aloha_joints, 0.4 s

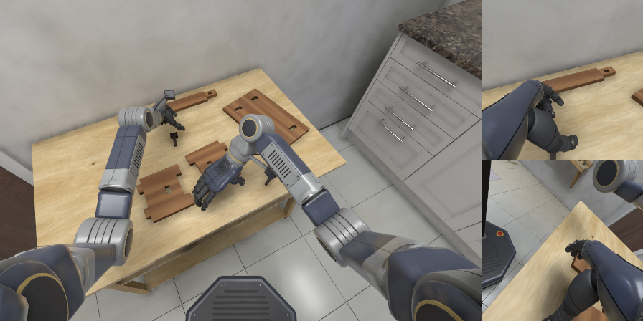R joints -4 33 -33 69 57 -96 -85, 391 55 58, -3 3 -100, -57 82 4, 96, tips 15 -21 118, 21 115 119, 4 115 120, -13 116 117, -28 113 96. L joints 21 34 -24 61 18 -46 38, 679 228 62, 25 -43 -87, -87 -49 0, 39, tips 15 -10 125, 15 -83 126, 6 -44 74, -10 -40 66, -22 -39 59. Torso joints 641. Base. Head 0 57. Camera 106 2 688, 54 0 -84, 0 -100 0
[0.373, 0.599, -0.422, 1.061, 0.306, -0.808, 0.661, 0.40, 0.015, -0.010, 0.125, 0.015, -0.083, 0.126, 0.006, -0.044, 0.074, -0.010, -0.040, 0.066, -0.022, -0.039, 0.059, -0.069, 0.579, -0.568, 1.212, 0.995, -1.680, -1.488, 1.00, 0.015, -0.021, 0.118, 0.021, 0.115, 0.119, 0.004, 0.115, 0.120, -0.013, 0.116, 0.117, -0.028, 0.113, 0.096, 0.641, 0.000, 0.000, 0.000, -0.001, 0.995]

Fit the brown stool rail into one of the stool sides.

[0.375, 0.591, -0.423, 1.078, 0.299, -0.815, 0.665, 0.40, 0.015, -0.010, 0.125, 0.016, -0.084, 0.126, 0.006, -0.044, 0.074, -0.010, -0.040, 0.066, -0.021, -0.039, 0.060, -0.064, 0.571, -0.569, 1.228, 0.992, -1.683, -1.485, 1.00, 0.015, -0.021, 0.118, 0.021, 0.114, 0.118, 0.004, 0.115, 0.120, -0.013, 0.116, 0.116, -0.028, 0.112, 0.096, 0.641, 0.069, 0.040, -0.038, -0.001, 0.995]
